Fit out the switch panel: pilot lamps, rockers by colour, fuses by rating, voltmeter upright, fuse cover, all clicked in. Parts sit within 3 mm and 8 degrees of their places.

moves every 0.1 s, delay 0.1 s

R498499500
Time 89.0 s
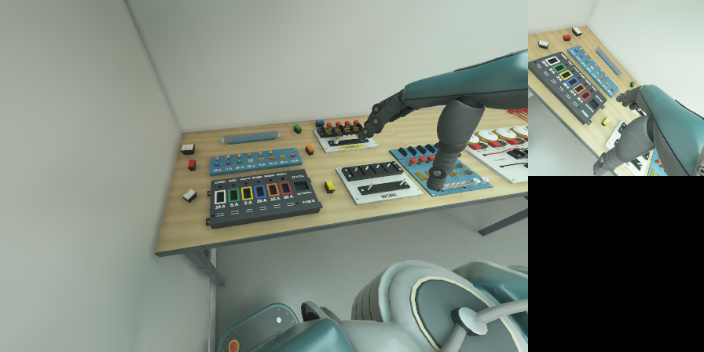C549 R548543299500600500459500591096t515488623i521606624m504606625r487607622l472604602e619547259

hold
Ri501500500r500489501l500498501
Ri502500500m501500500r500458494l502476507
R499500499m502500500r502437467l506446496
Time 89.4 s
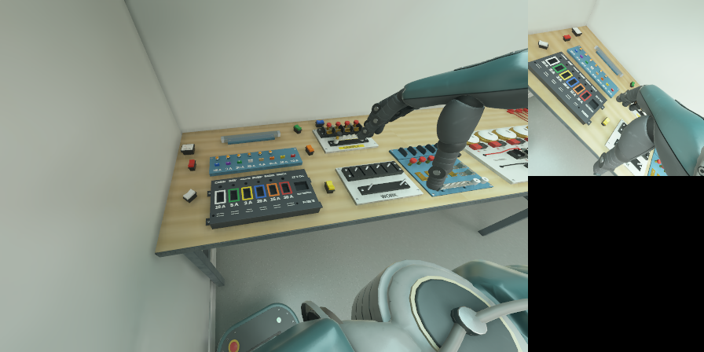C549 R548543299500600500459500591096t515488623i522605624m504606625r487591622l472598605e619547259

Rm502500500r503449447l507439468
Ri501500500r502476456l505460455
Rr501496479l501489465
Rl500501483
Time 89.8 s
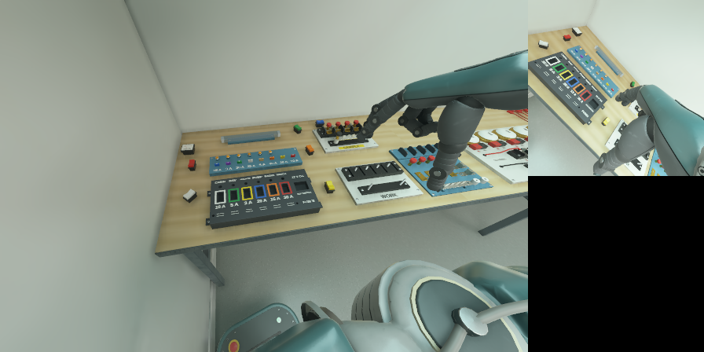C549 R548544299500600500459500591096t515488623i524605624m506606625r490540571l478538567e619547259

Rr500500498l500501494
R498499500r500501496l501500496
R497499504
R496498510500501502500r500500498e499502508
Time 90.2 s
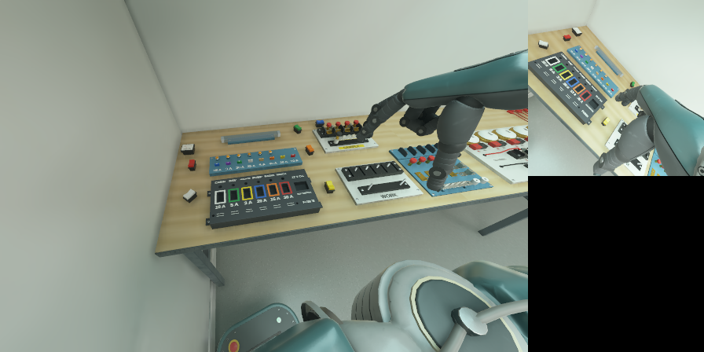C549 R548543300500600500459500591096t515488623i524605624m506606625r490540567l479539560e619547260

R494498517499501503500r500500499e499504516
R492499525499502504500e497504522
R488500532498502504500e495503529
R485502538498503505500e492505535
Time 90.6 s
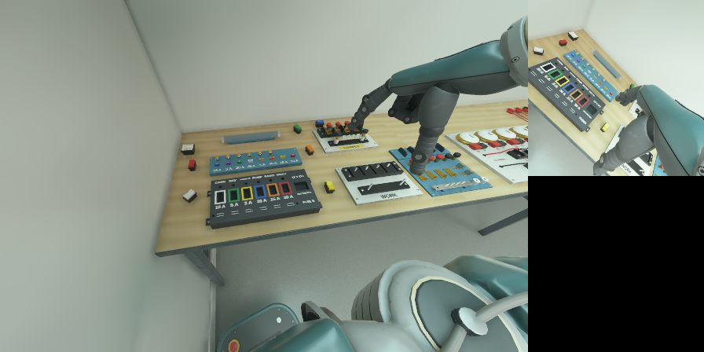C549 R546543308495600499461499592096t515488623i524605624m506606625r490540567l479539559e618548266

R481504543498503505500e489506539
R476508547497504505500
R471512550497505504500
R465517552497505503500e475509547
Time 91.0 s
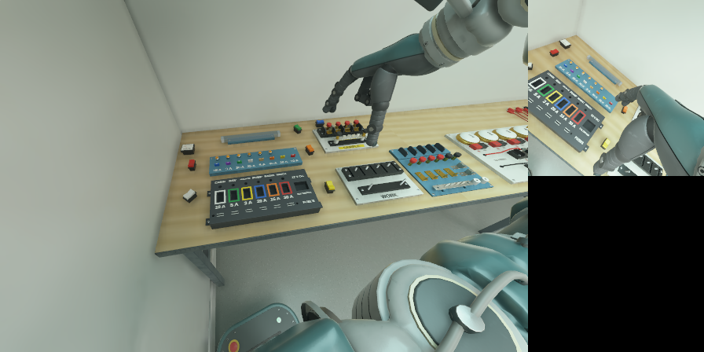C549 R538546327488599494465501594096t515488623i524605624m506606625r490540566l479539559e612550284

R460522552497505502500
R455527550497506500500
R451531547498506499500e465507542
R447534542499506498500e463506537
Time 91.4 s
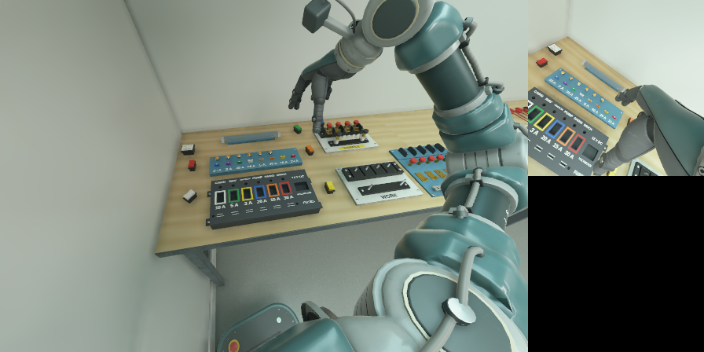C549 R518558351486598489474507596096t515488623i524605624m506606625r490540566l479539559e595556310

R446536535501505497500e458509535
R445538529502504496500e456511532
R445537524503504495500
R448535518504503495500
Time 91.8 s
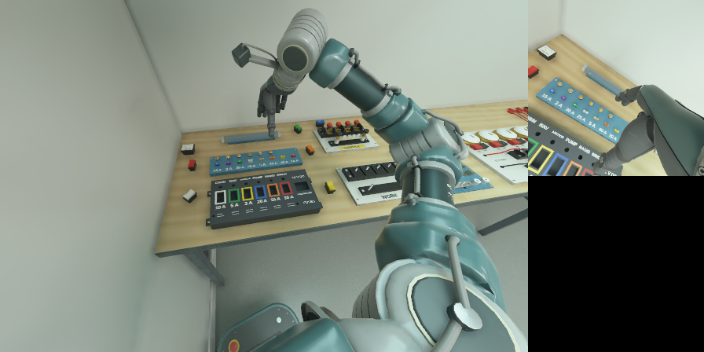C549 R499572363490599490480508598096t515488623i524605624m506606625r490540566l479539559e581559321

R452533512504502495500
R457528508505502496500
R462524504505501497500e468506511
R469519502505500497500
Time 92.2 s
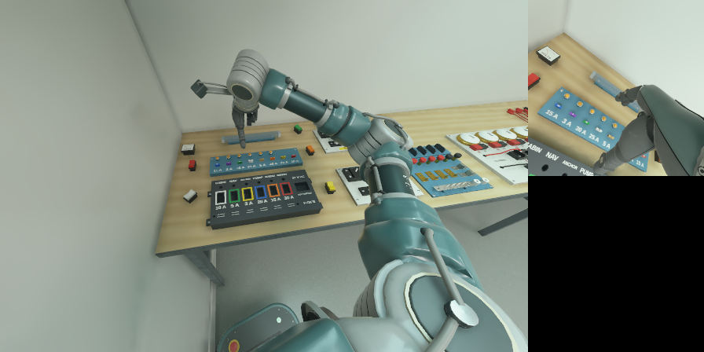C549 R480585369497600495483504599096t515488623i524605624m506606625r490540566l479539559e563564329

R477514501504500498500
R484509499503500499500
R491505498
hold
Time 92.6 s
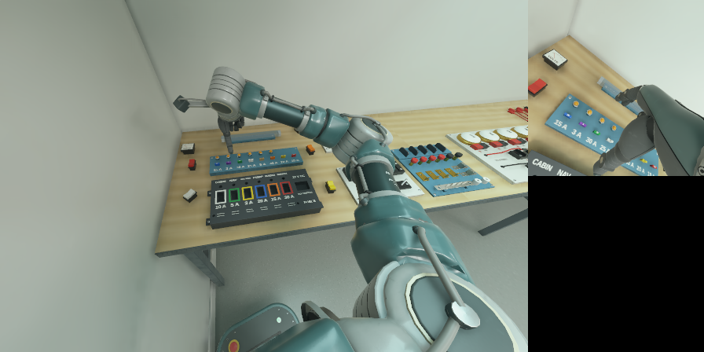C549 R471590370500600500483500599096t515488623i524605624m506606625r490540566l479539559e554565332

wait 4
R499499498
hold
hold
hold
R495504501t500504501i500493501m500496500
R489510505t500509501i500488501m500491500
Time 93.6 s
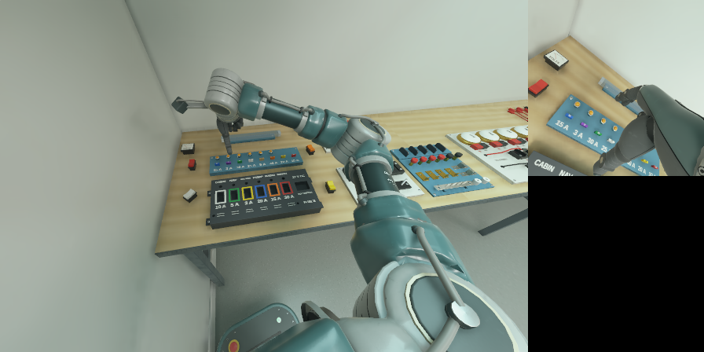C549 R470590370500600500484500599096t515488623i524605624m506606625r490540566l479539559e553565332

R482518510t500511501i500486501m500488500
R477523514t500513500i500488500m500488500
R473528516501501499500t500512500i500489500m500488500
R472530516t500512500i500489500m500488500
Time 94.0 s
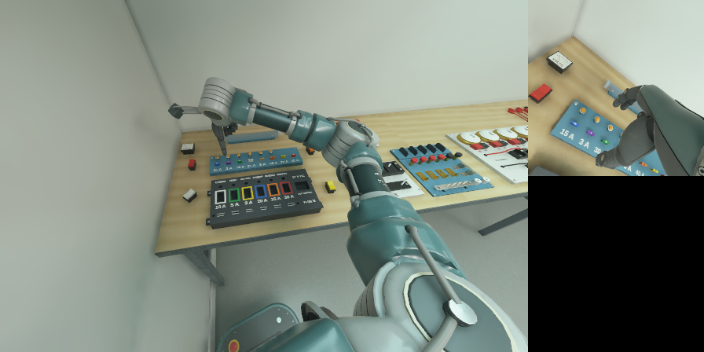C549 R463598375500600499484501599074t515502624i524588626m506592625r490540566l479539559e544569333

R476531514t500514500i500489500m500488500
R482529511t500512500i500488500m500488500e483511498
R489524506t500510500i500488500m500488500e490508498
R494518502t500509500i500489500m500488500
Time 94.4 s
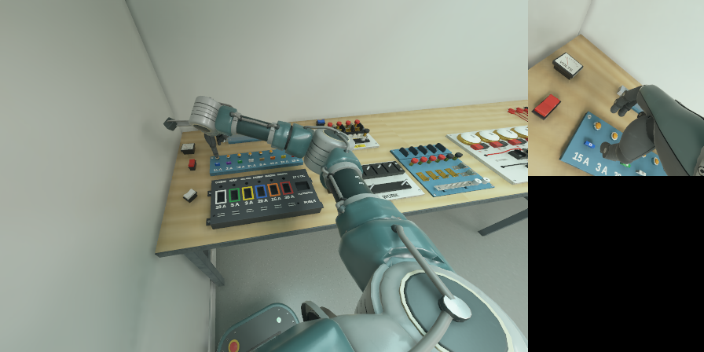C549 R454612381501600500484500599044t515517624i524574626m506577625r490540566l479539559e536574332

R498510500t500509500i500494500m500493500
Rt500508500i500497500m500495500
Rt500503500m500496500
Rt500502499i500498499m500498499
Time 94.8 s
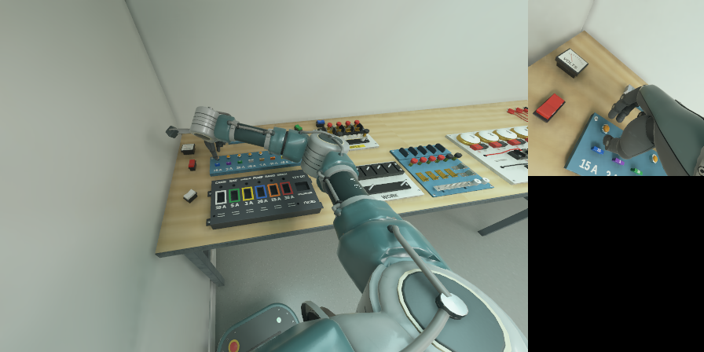C549 R453616381501600500484500599026t515526624i524566626m506568625r490540566l479539559e536575332

R500500499t500501500i500499500m500498500
R499506499500500501500
R499512499
R500513499
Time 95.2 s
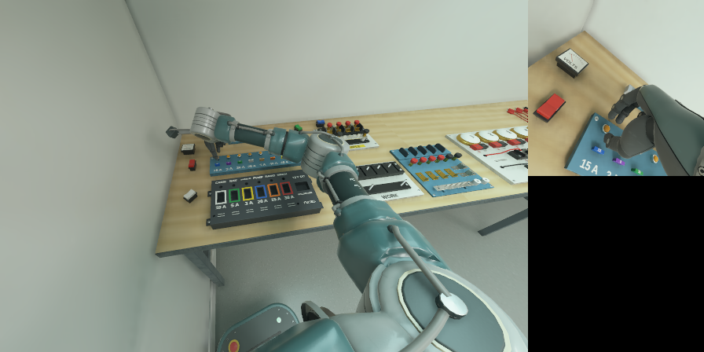C549 R453617381500600500484500599022t515528624i524565626m506565625r490540566l479539559e536577332

R500509499
R499505498
hold
hold
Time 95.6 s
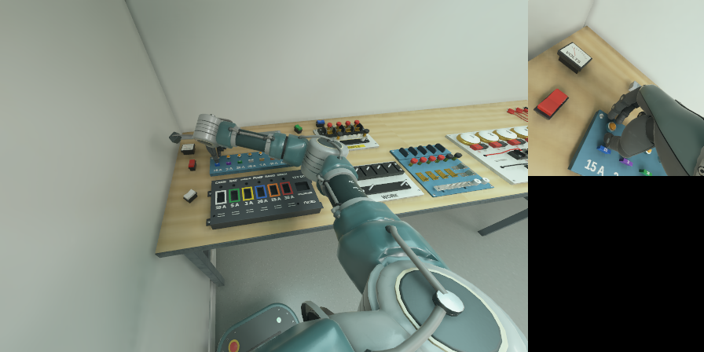C549 R453621381500600500485500599022t515528624i524565626m506565625r490540566l479539559e536578331

R500499499
hold
R500500499
hold
R500501499
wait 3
R500501500
hold
Rt499501500
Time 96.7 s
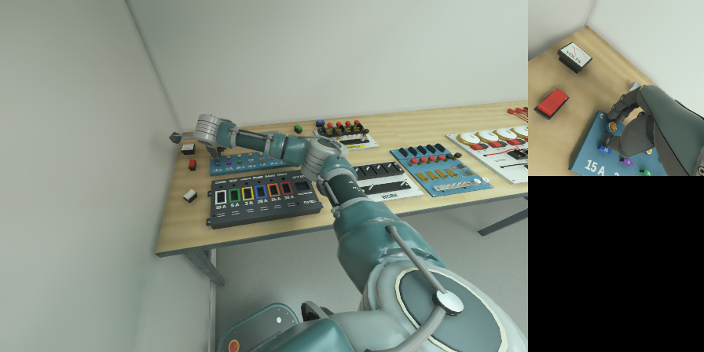C549 R453621382500600500484500599022t515528625i524565626m506565625r490540566l479539559e536578332

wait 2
Rt499506500i500494500m500495500
Rt500506500
Rt500506500i500493500m500495500
R500501499t500506500i500493500m500495500
Rt500506500i500494500m500495500
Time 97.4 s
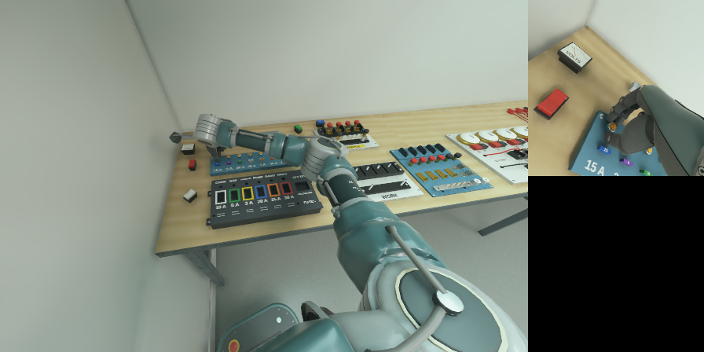C549 R453621382500600500484500599013t515532625i524559626m506560626r490540566l479539559e536578332

R500501499500500500500t500503499i500498499m500494499
Rt500507497i499496498m500498498r500500499
Rt501513495i498494497m500496497r500500497l500501498
Rt502518494i498492497m500494496
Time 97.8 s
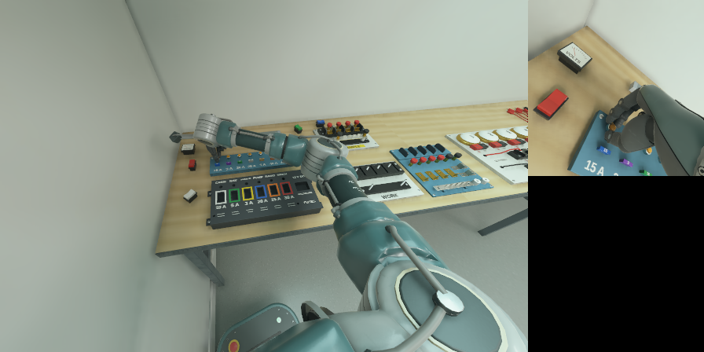C549 R453621382500600500484500599009t515533625i524556626m506557625r490540566l479539559e536578331

Rt502516495r500500497l501500497
R500497499r500500497l501500498
R500491499r500500497l501500498
R500485499t501515495r500500497l500500498
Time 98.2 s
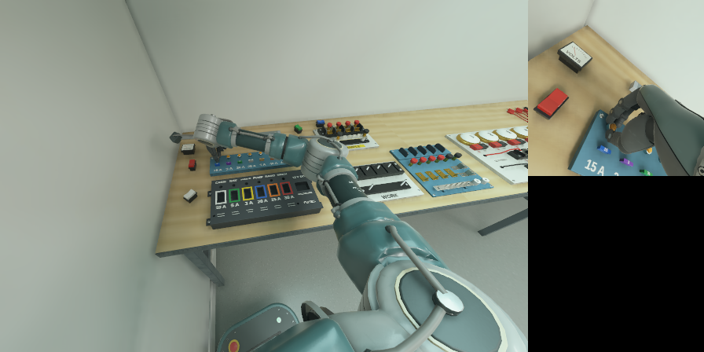C549 R453621382500600500484500599007t515534624i524556626m506558625r490540563l479540556e536578331

R500480497
R501478492r500500497l500500498
R504477483e507491502
R507481471r500501497l500501498e513493501
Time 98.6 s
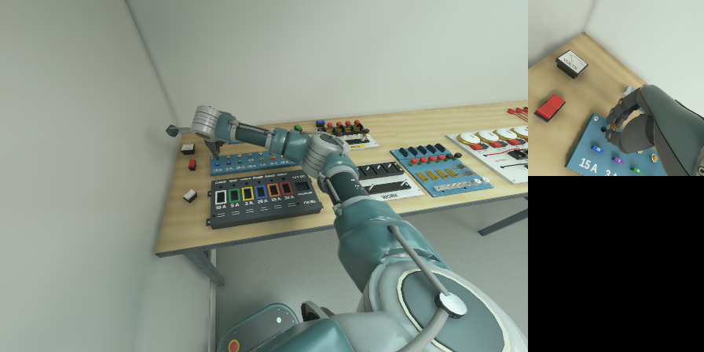C549 R453614380500600500484500599007t515534624i524556625m506558625r490540560l479540554e537575332

R509489459e515497500
R511496451
R512499448r500501499l500501499
R512500449
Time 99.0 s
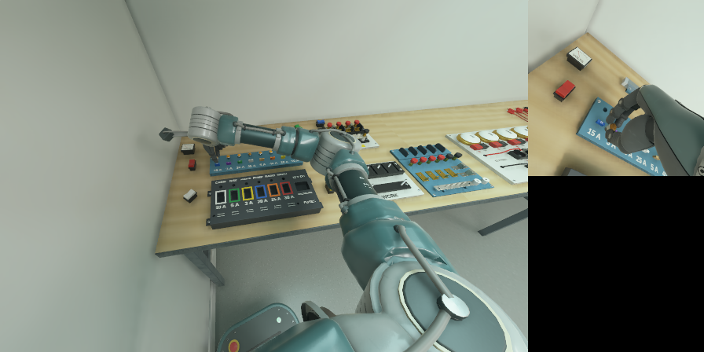C549 R458608363499600501484499599007t515534624i524556625m506558625r490541557l478541552e544574332

R510502453
R508503461r499502499
R506506472499500500500e504504498
R503505483e504501499
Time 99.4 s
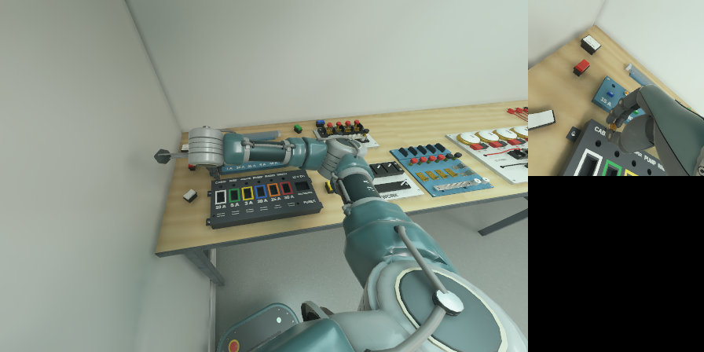C549 R461609347500600501484499599007t515534624i524556625m506558625r490542556l478542551e546577331

R501503492
hold
hold
hold
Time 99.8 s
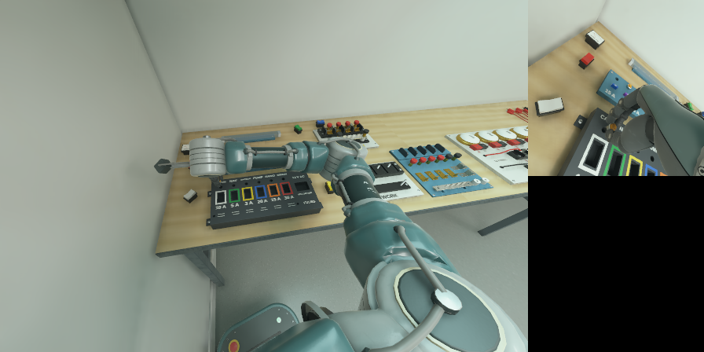C549 R462611343499600500484500599007t515534624i524556625m506558625r490543556l478542551e547578331

R500501500500500499500
R500502501
R500503501499500499500
R500504499
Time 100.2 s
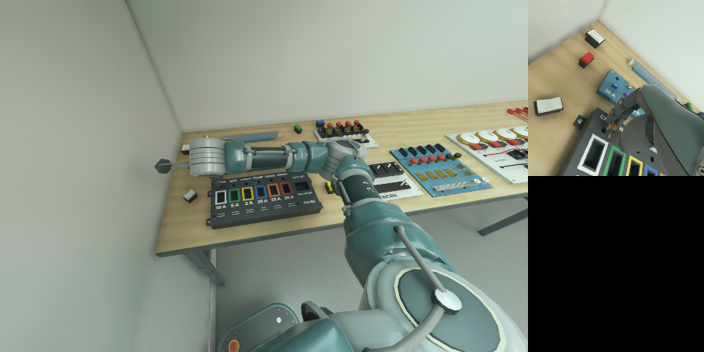C549 R462611343500600500484500599007t515534624i524556625m506558625r490543556l478542551e547578331

R500505498
R500505498501500500500
R500505499
R499506499
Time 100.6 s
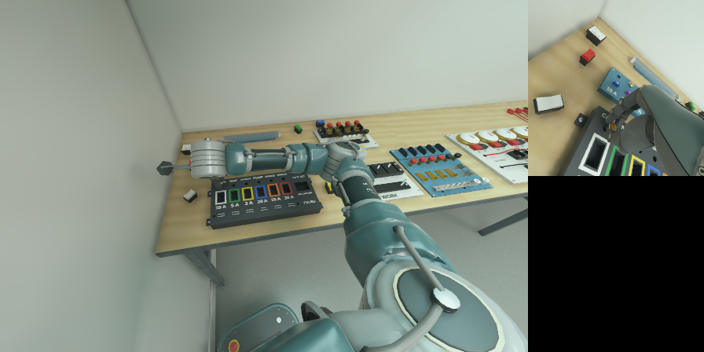C549 R463614343501600500484500599007t515534624i524556625m506558625r490543556l478542551e547579330

R499507499
R500507499
hold
R500501499
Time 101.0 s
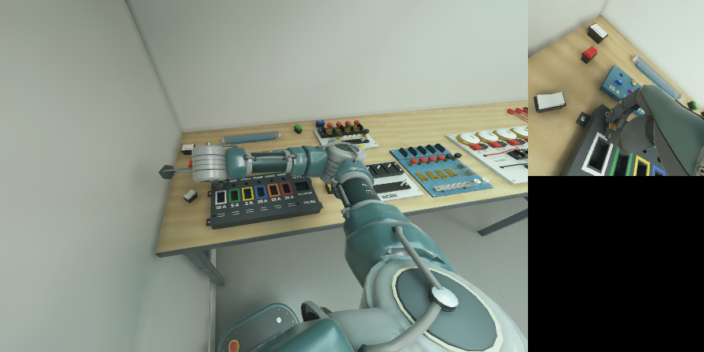C549 R463616343501600500484500599007t515534624i524556626m506558625r490543556l478542551e547580330

hold
hold
Rt501508498i499496499m500496499
Rt500499500i500499500m500499500
Ri500501500m500501500
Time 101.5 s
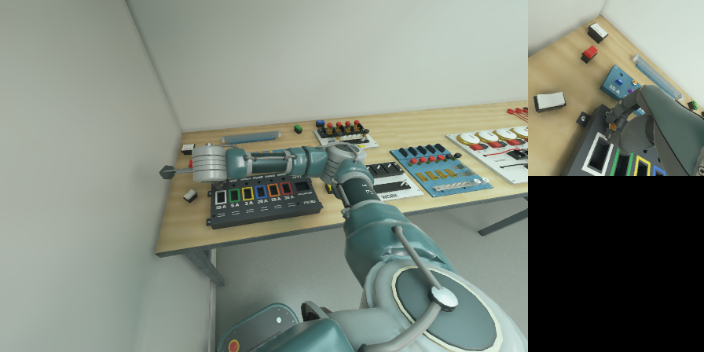C549 R463616343501600500484500599008t515534624i524556626m506558625r490543556l478542551e547580330

Rt500499500i500502500m500502500
Rt500499500i500502500m500503500
Rt500498500i500503500m500503500
Rt500494500i499508500m500505500r500499504l500499501
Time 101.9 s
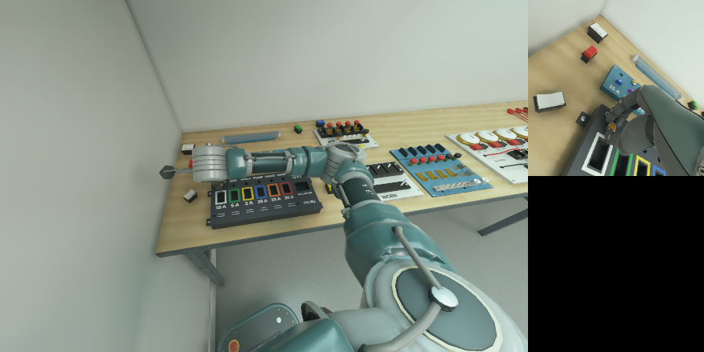C549 R463616343501600500484500599013t515532625i524558626m506561625r490543556l478542551e547580330

Rt500495500l501498505
Rt500498500i500505500r500498507l500499504
Rl500499503
R499496498r500501503l500500502
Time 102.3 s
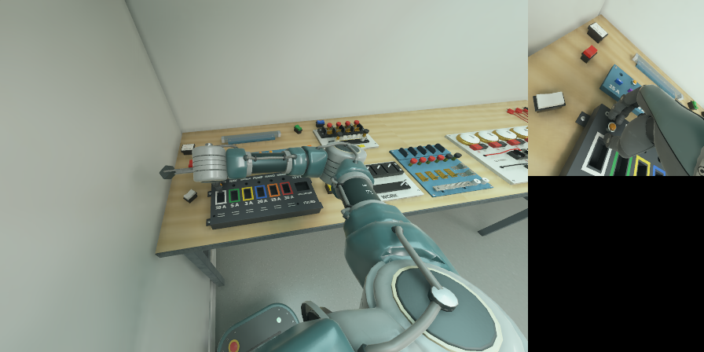C549 R463616343501600500485500599023t515527625i524566626m507565625r490542560l478540555e547580330

R499489498r500500502
R501486497r500500502l501500502
R504489494
R506494491l500500502
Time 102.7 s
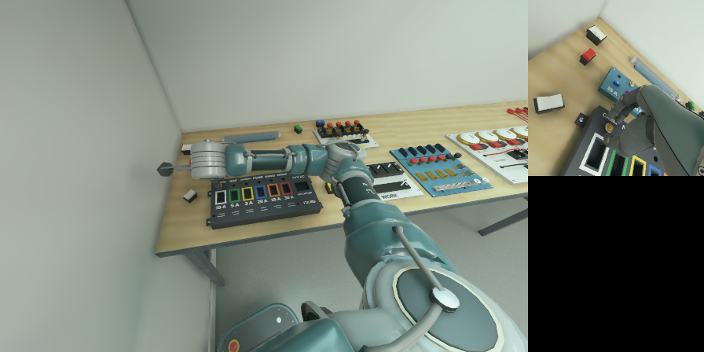C549 R463613343501600500484500599022t515528625i524566626m507565625r490541564l478540557e547579330

R507498490r500499501l500500502
R505503492
R502507496
R500512499
